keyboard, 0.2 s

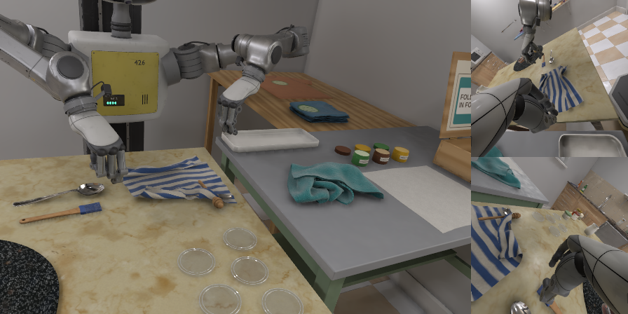R -230 413 674, -1 100 0, 78 0 -62, 14, tips 16 30 122, 17 73 124, 7 47 80, -11 43 71. L 28 364 936, 4 100 5, 65 -7 76, 0, tips 18 -47 133, 26 -57 136, 6 -55 134, -11 -55 131. Base. Camera 1245, 6 44 90, 99 -13 0

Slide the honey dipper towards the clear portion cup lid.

R> d37 r2 w25 q13 L> a14 f9 s4 k1 e4
